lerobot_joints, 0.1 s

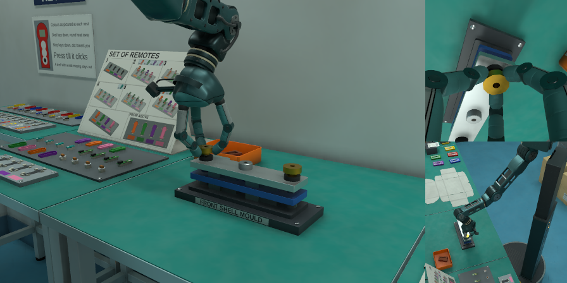R joints -56 37 44 10 -111 19, 317 380 98, 10 8 -99, 78 62 13, 23, tips 0 -19 150, 15 9 150, -19 11 151. Torso joints 834. Base. Camera 250 -390 313, 10 96 -25, 99 -11 0
{"j1.pos": -56.4, "j2.pos": 36.6, "j3.pos": 44.0, "j4.pos": 10.2, "j5.pos": -111.4, "j6.pos": 19.1, "grip.pos": 15, "thumb_x.pos": 0.0, "thumb_y.pos": -19.0, "thumb_z.pos": 150.1, "index_x.pos": 15.4, "index_y.pos": 8.9, "index_z.pos": 150.1, "middle_x.pos": -19.3, "middle_y.pos": 11.1, "middle_z.pos": 151.4, "t1.pos": 833.7, "forward.pos": 0.0, "left.pos": 0.0, "turn_left.pos": 0.0}

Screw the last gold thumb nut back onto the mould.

{"j1.pos": -54.0, "j2.pos": 32.9, "j3.pos": 51.2, "j4.pos": 22.3, "j5.pos": -107.7, "j6.pos": 44.4, "grip.pos": 18, "thumb_x.pos": 0.0, "thumb_y.pos": 12.6, "thumb_z.pos": 129.3, "index_x.pos": -21.6, "index_y.pos": -12.1, "index_z.pos": 117.1, "middle_x.pos": 22.6, "middle_y.pos": -12.8, "middle_z.pos": 113.4, "t1.pos": 833.9, "forward.pos": 0.0, "left.pos": 0.0, "turn_left.pos": 0.0}
